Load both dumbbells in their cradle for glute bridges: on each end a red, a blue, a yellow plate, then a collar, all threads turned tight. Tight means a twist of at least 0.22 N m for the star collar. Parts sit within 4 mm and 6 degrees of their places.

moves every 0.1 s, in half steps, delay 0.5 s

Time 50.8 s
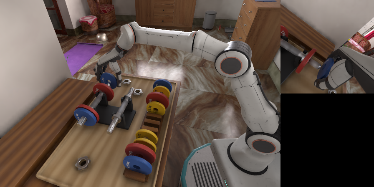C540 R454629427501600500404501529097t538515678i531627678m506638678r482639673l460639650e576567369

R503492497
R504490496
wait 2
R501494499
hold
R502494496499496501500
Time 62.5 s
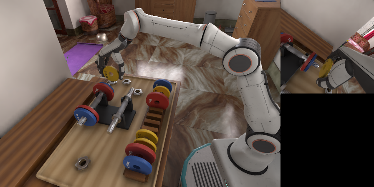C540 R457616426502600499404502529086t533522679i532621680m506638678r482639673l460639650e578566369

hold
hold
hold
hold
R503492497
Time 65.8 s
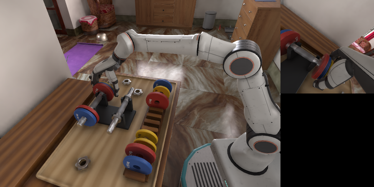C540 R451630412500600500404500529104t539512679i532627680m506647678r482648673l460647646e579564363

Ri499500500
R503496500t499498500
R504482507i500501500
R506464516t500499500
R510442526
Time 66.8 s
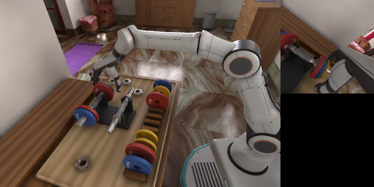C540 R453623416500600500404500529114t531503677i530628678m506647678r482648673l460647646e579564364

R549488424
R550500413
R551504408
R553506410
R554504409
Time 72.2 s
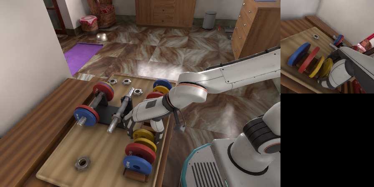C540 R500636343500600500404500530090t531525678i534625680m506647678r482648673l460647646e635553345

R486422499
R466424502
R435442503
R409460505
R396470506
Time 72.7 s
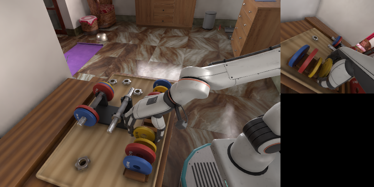C540 R501628343500600500405500530090t531525678i534625680m506647678r482648673l460647646e637553345

R394470506
R391470506500498503500
R394470506
R394470506
R394470506
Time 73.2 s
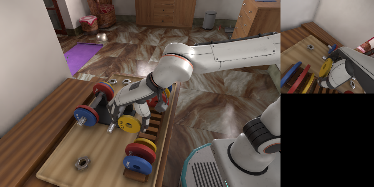C540 R482615344501600500405501530090t531525678i534625680m506647678r482648673l460647646e618552344

R395478507
R401488508
R423514509
R446542509
R468566510
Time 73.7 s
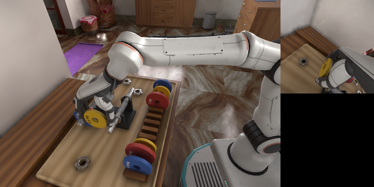C540 R452608345502600500404502529090t531525678i534625680m506647678r482648673l460647646e587558343

R490576510
R504564507
R505546506
R503520503
hold
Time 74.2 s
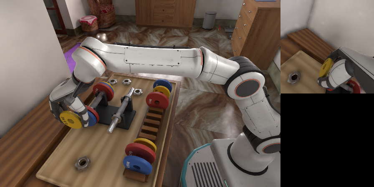C540 R433617347502600500404502529090t531525678i534626680m506647678r482648673l460647646e568568343

R503494500
hold
hold
R507494507499502501500
R509496516499506501500
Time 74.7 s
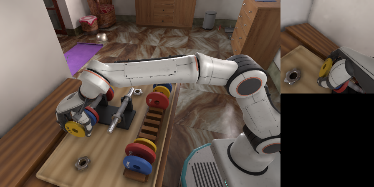C540 R433629348500600500404500529090t531525678i534626680m506647678r482648673l460647646e570567344

R510496523
R510496526
R512494533
R513496537
R513496543
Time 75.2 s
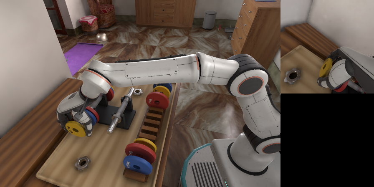C540 R434629351500600500405500531090t531525678i534626680m506647678r482648673l460647646e571566344

R513494540
R509494524
R505494512
Rt500515498
hold
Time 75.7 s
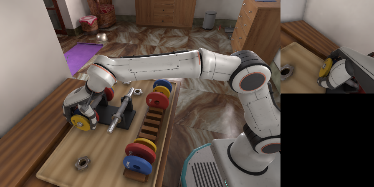C540 R436629359500600500405500531090t531525678i534626680m506647678r482648673l460647646e574564347

hold
Rt501488501i500506500r500494500l500494503
Rt506499503i500508500
Rt508504502i500510499r500494500
R503504500t504502502i500511498r500496500l501495502
R501506499t498488500l501496502
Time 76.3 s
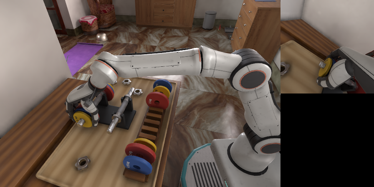C540 R437629362500600500405500531090t535525678i535626680m506647678r482648673l460647646e574564348

Rt493481499i500499500l501496502
Rt492473497i499494501l501496502
Rt494477496i497495500l500499501
Rt497483497i496498500l500501500
Rt498491498i496500499l499503499
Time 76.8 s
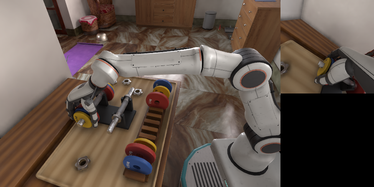C540 R438629363500600500405500531103t540520681i536640678m506647678r482640673l461638650e574564348

Rt499495499l499503499
hold
hold
hold
hold
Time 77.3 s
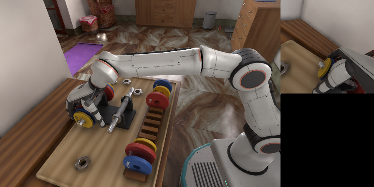C540 R437629362500600500405500531132t532488676i531635678m506647678r482639673l461638651e574564348

R503496500
hold
R503498500
Ri499499500
hold
R503488500i499498500
R503470500
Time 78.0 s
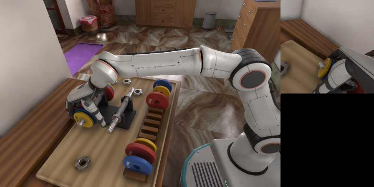C540 R438629362500600500405500531134t532486676i531635678m506647678r482639673l460638650e574564348

R504444502i499498501
R508418503i500497501
R525412509
R550424519i501500500
R574450530
R591476536501498499500t499499500i500502499
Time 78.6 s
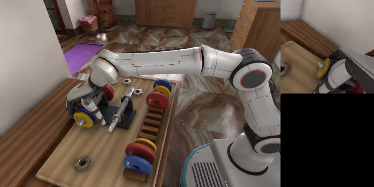C540 R438625362500600500405500531134t532486676i530635678m506647678r482639673l460638651e575564348

R601494538
R605502539
R603502541
R602502539499498499500
R606500541
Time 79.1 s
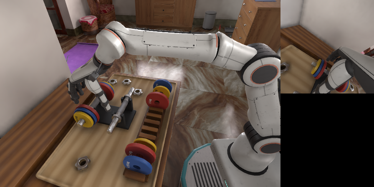C540 R453606368499600500405499531134t532485676i530634678m506647678r482639673l460638651e588557348

R602500539
R603502541
R603502541
R600504540502498496500
R598512538
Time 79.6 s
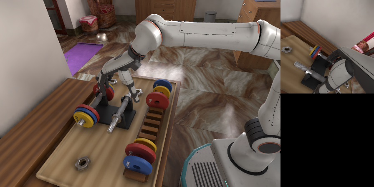C540 R478607378498600500405499530135t531485676i530634678m506647678r482639673l460638651e614552345

R575522528
R543532517
R517530509
hold
R501502501
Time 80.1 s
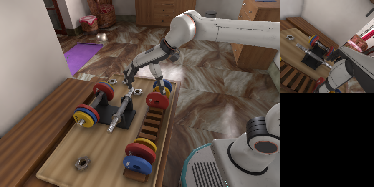C540 R506608389499600500404499529135t531485676i530635678m506647678r482639673l460638651e634553336

hold
hold
R500500500
hold
R499502501
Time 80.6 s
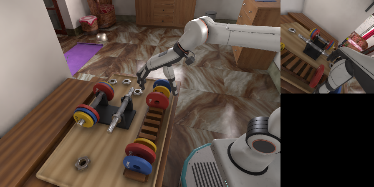C540 R514614392500600500404500529135t531485676i530635678m506647678r482639673l460638651e636554333

R497502500
hold
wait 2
Rm500491500
hold
hold
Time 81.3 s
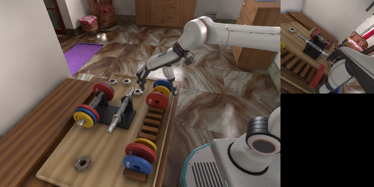C540 R514614392500600500404500529135t531485676i530635678m506647678r482639673l460638651e636554334

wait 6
R500520500
R499544499
R499566499
R500572497
R501566499
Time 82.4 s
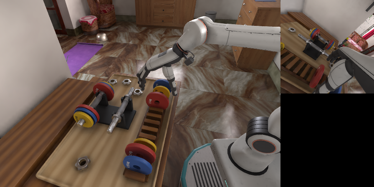C540 R514614392500600500404500529131t531485676i530635678m506639678r482639673l460638651e636554334

R500554500
R500528500
hold
hold
hold
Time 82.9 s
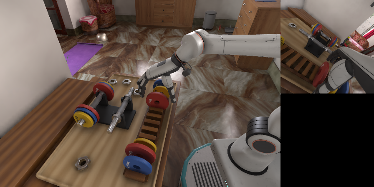C540 R514631391501600500404501529131t531485676i530635678m506638678r482639673l460638651e635553334

R501500501
hold
R500500500
hold
hold
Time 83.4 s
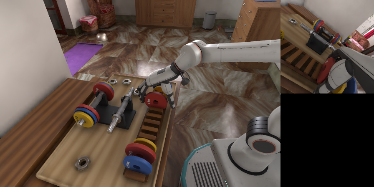C540 R514634391500600500404500529131t531485676i530635678m506638678r482639673l460638651e635553334

hold
hold
hold
hold
Rt502502501i500498500
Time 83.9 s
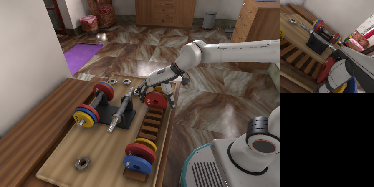C540 R514634391500600500404500529131t531485676i530635678m506638678r482639673l460638651e635553334

Rt501509501i500486501
Rt499520504i501486501
Ri501486501
Rt497528502i500486500
Rt497531501i500486500
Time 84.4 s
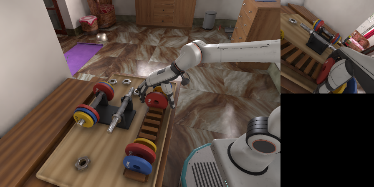C540 R514634391500600500404500529129t532485676i530633678m506638678r482639673l460638651e635553334

Rt497530501i500485500
Rt500524501i500482500
Rt504522501i499480500
Rt507521501
hold
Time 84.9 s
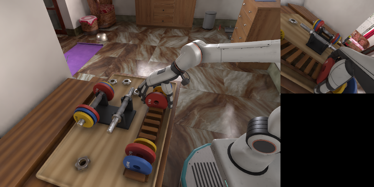C540 R514634391500600500404500529108t529503678i531626678m506638678r482639673l460638651e635553334

hold
R499488501
R499474501
R499448501
R499424501500500503500
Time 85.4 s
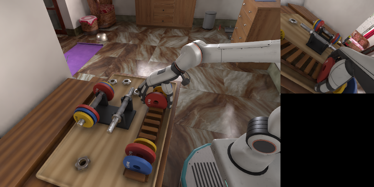C540 R514634391500600500404500529108t533503678i531626678m506638678r482639673l460638651e635553334

R488416511500500506500
R476424525503500509500
R459448547504500516500
R442468564503500521500
R434478575506500524500
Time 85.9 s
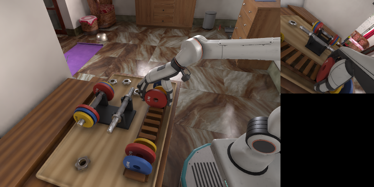C540 R514624392499600501404499529108t534504679i531627679m506638678r482639673l460638651e636554334

R434484573508500526500
R438494566508500526500
R447512555506500521500
R462540535505502517500
R477558516502502511500
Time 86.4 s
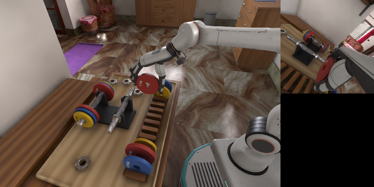C540 R498614408483598505406483528108t535504679i531627679m506638678r482639673l460638651e627552338

R490558501
R497544494
R503520494
R504502496501500501500
hold
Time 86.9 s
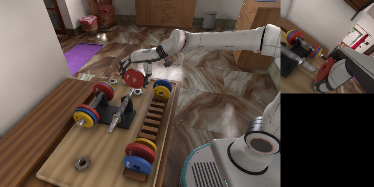C540 R486622418470595509409469527108t535504679i531627679m506638678r482639673l460638651e617552345

R503492497499500501500
hold
hold
hold
hold
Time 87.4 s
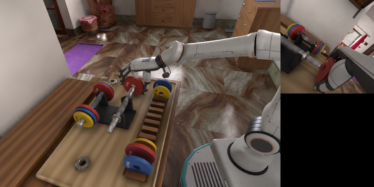C540 R486629418469595510409468527108t535504679i531627679m506638678r482639673l460638651e616552346

hold
R503490497
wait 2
R503494500
hold
R502494496
R503496489
R502496485
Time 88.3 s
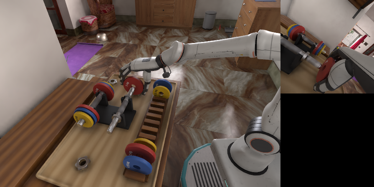C540 R486629417469595509409468527108t535504679i531627679m506638678r482639673l460638651e617552346

R501494483
R499494484
R498494486
R498492486
R498494486
R495494480
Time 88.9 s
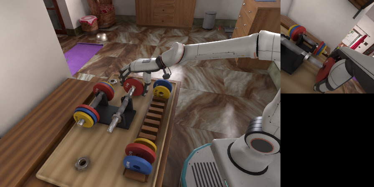C540 R486629415469595509409467527108t535504679i531627679m506638678r482639673l460638651e618552345

R491494470
R490494460
R488494451
R486494450
R488496454
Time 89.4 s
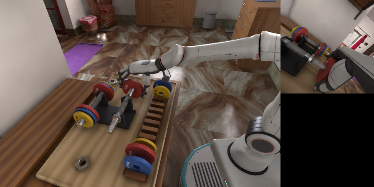C540 R484630411469595509409467527108t534504679i531627679m506638678r482639673l460638651e619552344

R493496466
hold
hold
hold
Rt503500502i500507500m500495500
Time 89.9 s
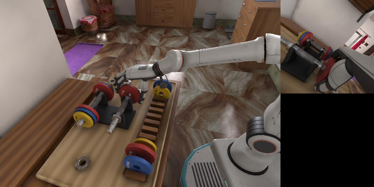C540 R480629398469595510409467527108t534504679i531627679m506638678r482639673l460638651e621552343

Rt505504502i500509499
R501496499t506504502i500510499
Rt504502500i500508499
R497506500t501498499i500501500m500499500
Rt498497499i500497501
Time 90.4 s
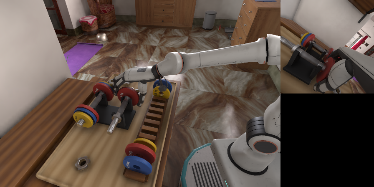C540 R480629397469595509409467527112t535500679i531630679m506636678r482639673l460638651e621552343

Rt495495499i500494501
Rt494497500i500494501
Rt496495499i500498500
Rt498495499i499502500
Rt499495498i499503499
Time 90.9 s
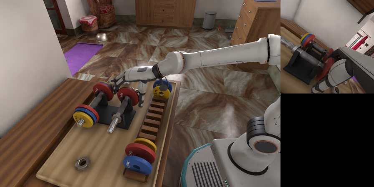C540 R480629396468594509409467527119t537495678i531636678m506633678r482639673l460638651e622552343

Rt499496499
hold
hold
R501500501t500499500
hold
